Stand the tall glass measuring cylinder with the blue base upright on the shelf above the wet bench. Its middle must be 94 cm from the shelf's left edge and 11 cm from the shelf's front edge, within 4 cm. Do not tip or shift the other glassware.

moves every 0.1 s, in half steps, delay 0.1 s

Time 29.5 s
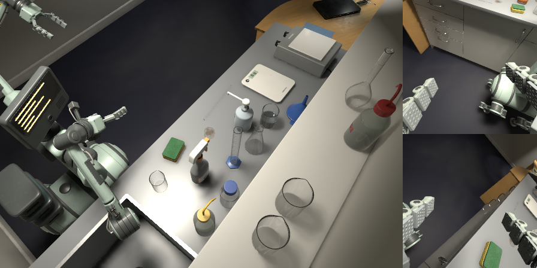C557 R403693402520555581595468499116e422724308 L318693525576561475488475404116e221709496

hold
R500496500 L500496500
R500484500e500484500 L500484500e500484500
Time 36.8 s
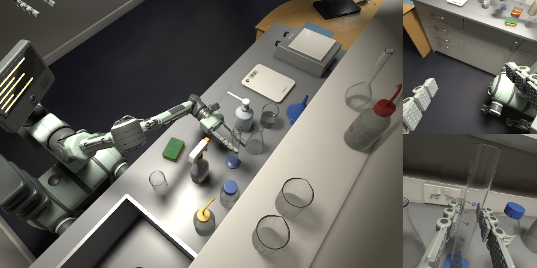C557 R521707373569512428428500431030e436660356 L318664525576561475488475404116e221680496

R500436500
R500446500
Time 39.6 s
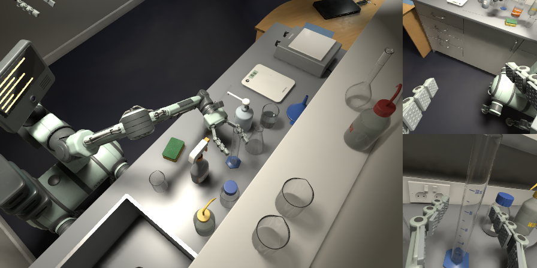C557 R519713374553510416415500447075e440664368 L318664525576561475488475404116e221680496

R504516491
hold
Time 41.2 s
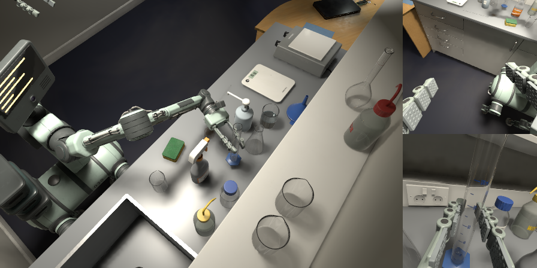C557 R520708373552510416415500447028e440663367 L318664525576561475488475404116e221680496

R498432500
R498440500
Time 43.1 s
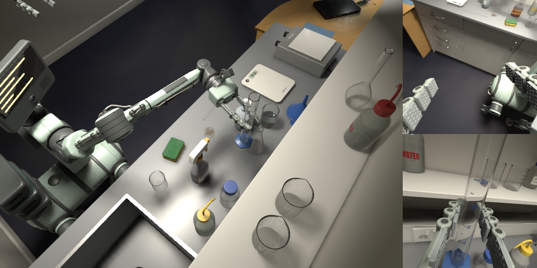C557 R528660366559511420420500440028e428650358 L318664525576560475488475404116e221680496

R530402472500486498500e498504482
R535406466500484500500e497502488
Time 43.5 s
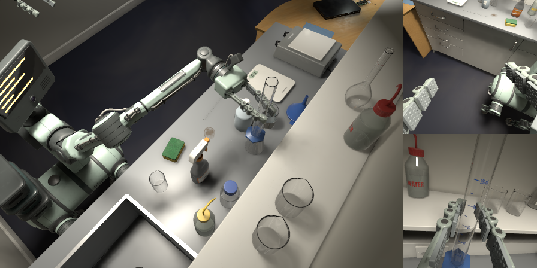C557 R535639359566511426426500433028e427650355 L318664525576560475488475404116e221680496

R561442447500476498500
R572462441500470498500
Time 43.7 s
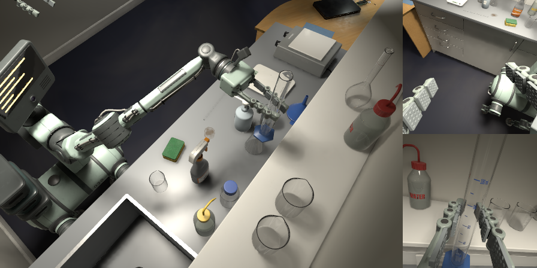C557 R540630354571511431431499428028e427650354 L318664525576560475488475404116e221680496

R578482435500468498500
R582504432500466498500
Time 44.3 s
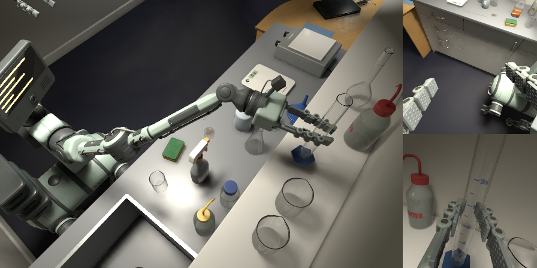C557 R564628333591511459459500409028e433661347 L318664525576560475488475404116e221680496

R518530491500492500500
R507524496
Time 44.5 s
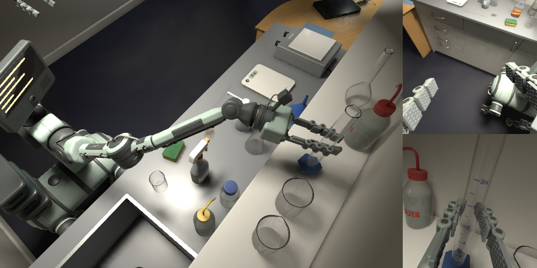C557 R568632330593510465465500406028e435664344 L318664525576560475488475404116e221680496

R500514500
R500506500
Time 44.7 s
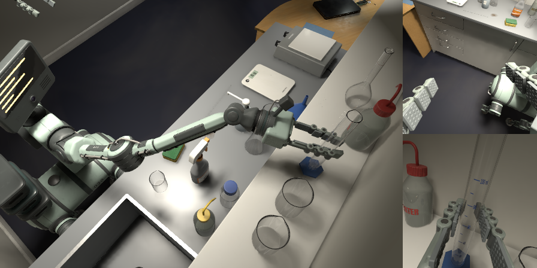C557 R569635330593510466466499406028e435665343 L318664525576561475488475404116e221680496

R500506500
hold
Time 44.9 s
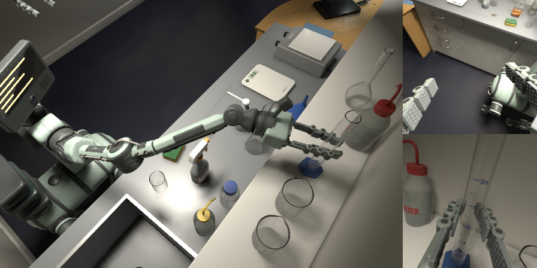C557 R569635330594510466466500406028e435665342 L318664525576560475488475404116e221680496

R502506500
R502506500502500501531
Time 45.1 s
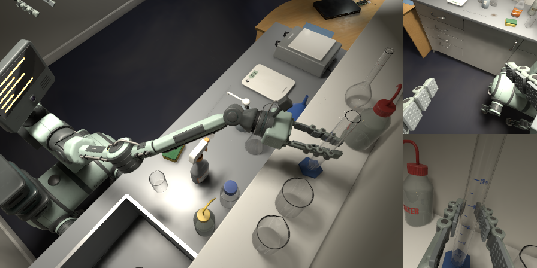C557 R569635330594509466466499406028e434665342 L318664525576560475488475404116e221680496

hold
hold
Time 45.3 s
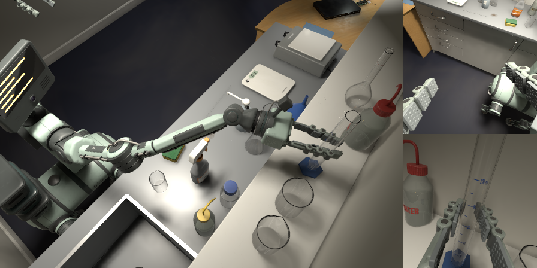C557 R568635330594510466466500406028e435665342 L318664525576560475488475404116e221680496

hold
R502506500
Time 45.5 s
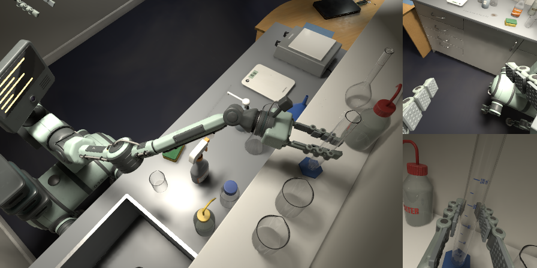C557 R569636330594510466466500406033e435665342 L318664525576560475488475404116e221680496

hold
hold
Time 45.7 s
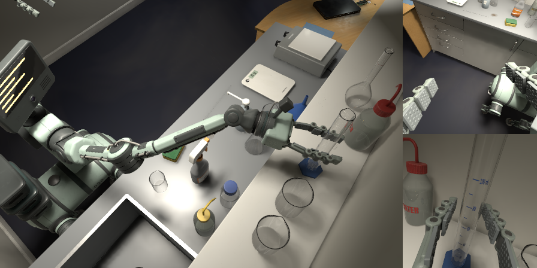C557 R569636330594510466466500406057e435665342 L318664525576561475488475404116e221680496

hold
R495498503500498500515
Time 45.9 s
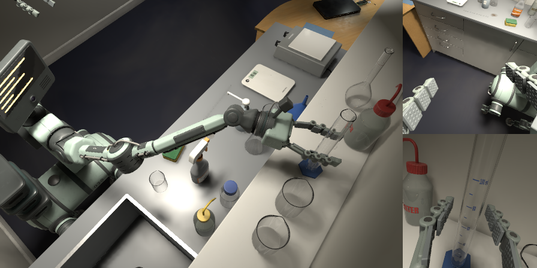C557 R569636330594510466466500406060e435665342 L318664525576561475488475404116e221680496

R481496507
R460492512500500500500
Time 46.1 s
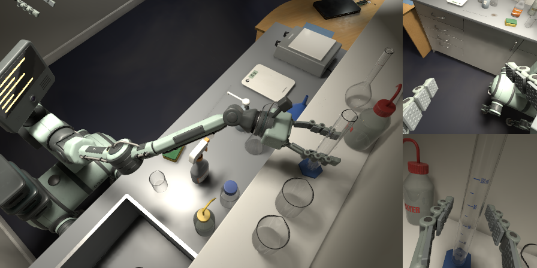C557 R568636330594510467467500406060e434665341 L318664525576561475488475404116e221680496

R437486522
R419482529
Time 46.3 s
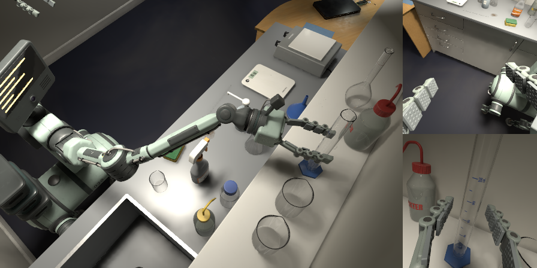C557 R563635332594510467467500406065e431665336 L318664525576561475488475404116e221680496

R407478532
R407474532
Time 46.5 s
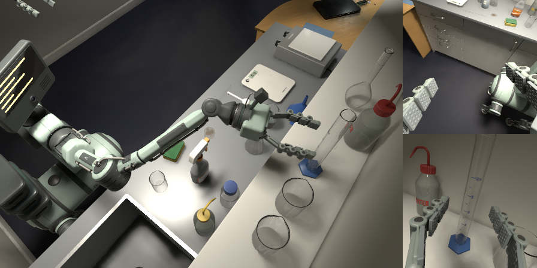C557 R553633336594510467467500406075e427665329 L318664525576561475488475404116e221680496

R413472530
R430476526
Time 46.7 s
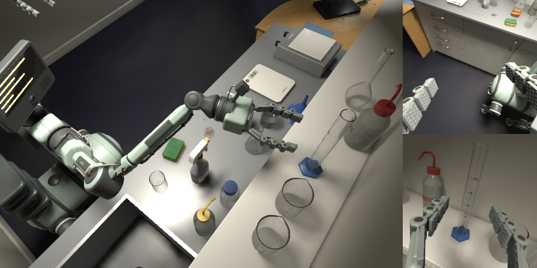C557 R543630339594510467467500406075e422666323 L318664525576561475488475404116e221680496

R451484519
R471492509
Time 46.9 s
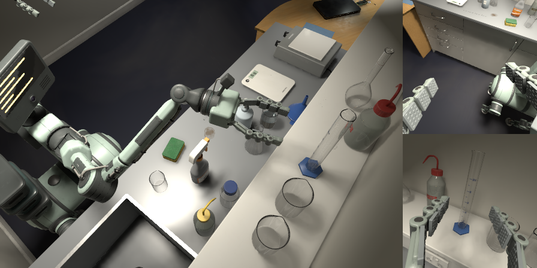C557 R536627342594510467467500406075e419665320 L318664525576561475488475404116e221680496

hold
hold
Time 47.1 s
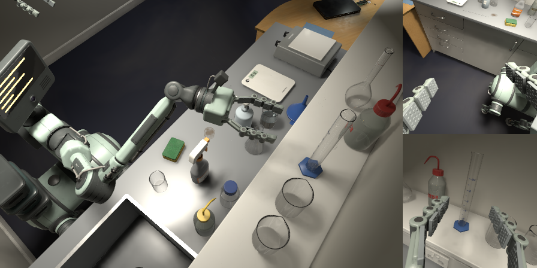C557 R533627342594510467467500406075e417665319 L318664525576561475488475404116e221680496

hold
hold
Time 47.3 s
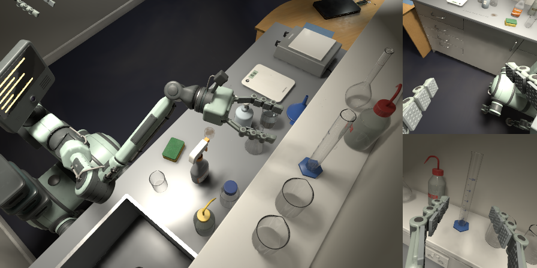C557 R533627342594510467467500406075e417664319 L318664525576561475488475404116e221680496

hold
hold
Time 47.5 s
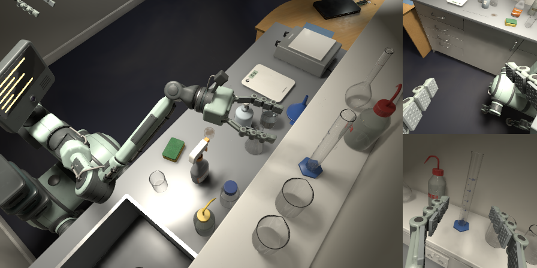C557 R533627342594510467467500406075e417664319 L318664525576561475488475404116e221680496

hold
hold
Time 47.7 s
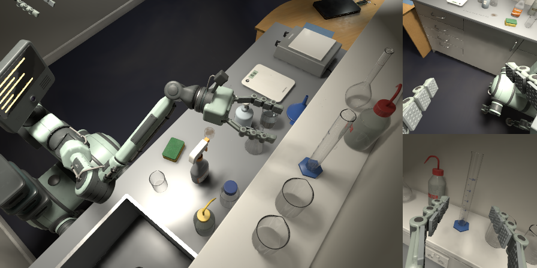C557 R533627342594510467467500406075e417664319 L318664525576561475488475404116e221680496

hold
hold
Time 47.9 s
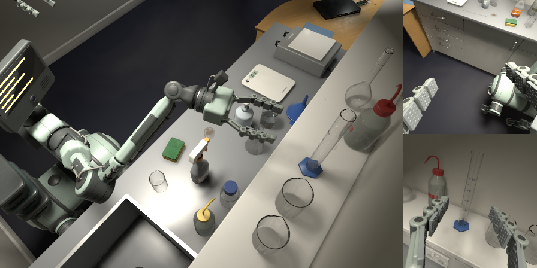C557 R533627342594510467467500406075e417664319 L318664525576561475488475404116e221680496

done
